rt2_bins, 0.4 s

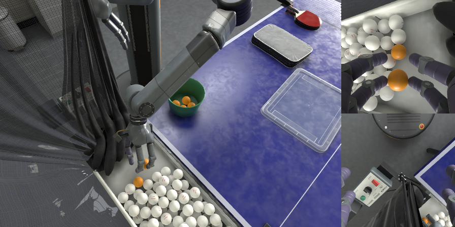R 366 -56 277, 0 0 -100, 0 100 0, 151, tips 22 -87 176, 22 87 176, -22 87 176, -22 -87 176. L 762 116 38, 54 2 -84, -67 -60 -44, 34, tips 22 26 176, 22 -27 176, -22 -27 176, -22 27 176. Camera 1031 229 823, -54 -1 -84, -6 100 3

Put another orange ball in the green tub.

0 128 128 128 128 128 128 0 128 128 128 128 128 128 128 128 128 128 128 128 124 128 133 128 129 128 198 128 128 128 128 128 128 128 128 128 128 128 128
